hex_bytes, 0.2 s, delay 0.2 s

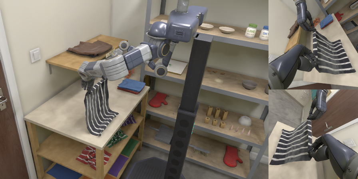R -140 723 1397, -17 98 6, -74 -8 -67, 0, tips 16 41 122, 21 55 125, 4 54 125, -13 51 122, -27 53 109. L -224 724 1197, -15 99 6, -7 5 -100, 0, tips 16 -41 123, 22 -55 125, 4 -54 126, -12 -50 121, -28 -51 109. Base. Camera 1837, 4 50 86, 100 -7 0

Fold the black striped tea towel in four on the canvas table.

7748458CD7D87B6817FFF8008008008008008008008008008008008008008008007667D18CC8307947D8FFF800800800800800800800800800800800800800800800800800800
